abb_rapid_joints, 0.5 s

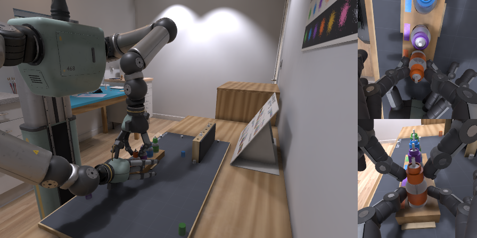R joints 63 58 -113 103 1 35 135, 419 -76 64, 1 96 -27, 100 -1 0, 27, tips 0 -24 145, 23 84 143, 0 21 146, -23 78 145. L joints 105 -3 -116 100 -60 12 13, 419 -68 105, -4 -1 -100, 100 2 -4, 19, tips 0 18 144, 23 -78 145, 0 -18 146, -23 -83 143. Torso joints 753. Base. Camera 815 -634 440, -36 89 -29, 92 38 2
T_ROB_R: MoveAbsJ [62.9,58.5,-112.6,103.5,1.5,35.1,135.3], vmax, fine, tool0;
T_ROB_R: g_MoveTo 26.8;
T_ROB_R: Set_thumb [0.0,-23.6,144.5];
T_ROB_R: Set_index [23.0,84.4,142.8];
T_ROB_R: Set_middle [0.0,20.9,145.7];
T_ROB_R: Set_ring [-23.0,77.9,145.1];
T_ROB_L: MoveAbsJ [104.7,-2.8,-116.1,99.7,-60.4,12.3,12.9], vmax, fine, tool0;
T_ROB_L: g_MoveTo 18.6;
T_ROB_L: Set_thumb [0.0,18.4,143.9];
T_ROB_L: Set_index [23.0,-77.6,145.1];
T_ROB_L: Set_middle [0.0,-17.9,146.4];
T_ROB_L: Set_ring [-23.0,-83.4,143.4];
Set_torso [753.2];
Set_base [0.0,0.0,0.0];

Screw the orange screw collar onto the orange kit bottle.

T_ROB_R: MoveAbsJ [61.8,55.3,-111.1,104.1,1.4,31.2,136.0], vmax, fine, tool0;
T_ROB_R: g_MoveTo 43.4;
T_ROB_R: Set_thumb [0.0,-31.1,144.6];
T_ROB_R: Set_index [23.0,99.7,131.9];
T_ROB_R: Set_middle [0.0,29.3,146.8];
T_ROB_R: Set_ring [-23.0,98.3,132.6];
T_ROB_L: MoveAbsJ [105.9,4.4,-112.7,106.4,-63.6,10.7,26.9], vmax, fine, tool0;
T_ROB_L: g_MoveTo 32.0;
T_ROB_L: Set_thumb [0.0,25.8,144.8];
T_ROB_L: Set_index [23.0,-97.3,134.1];
T_ROB_L: Set_middle [0.0,-23.9,146.3];
T_ROB_L: Set_ring [-23.0,-95.8,134.7];
Set_base [0.0,-0.1,0.0];
